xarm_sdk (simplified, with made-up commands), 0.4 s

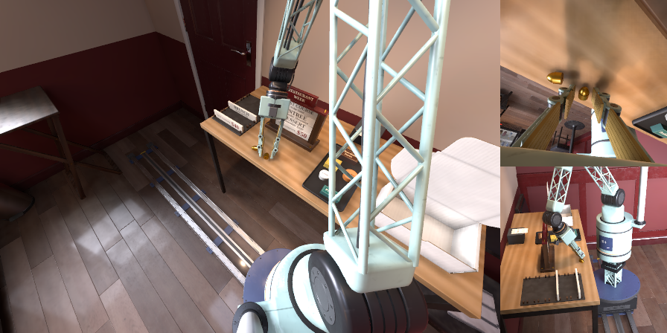R 561 61 880, -47 18 -87, -35 -94 0, 41. Base. Camera 53 201 1475, 59 -7 -81, -12 -99 0
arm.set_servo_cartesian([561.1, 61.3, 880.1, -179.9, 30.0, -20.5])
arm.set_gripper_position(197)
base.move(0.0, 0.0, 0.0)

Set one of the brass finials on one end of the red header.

arm.set_servo_cartesian([561.2, 61.2, 880.4, -179.9, 30.0, -20.5])
arm.set_gripper_position(4)
base.move(0.1, 0.0, 0.0)
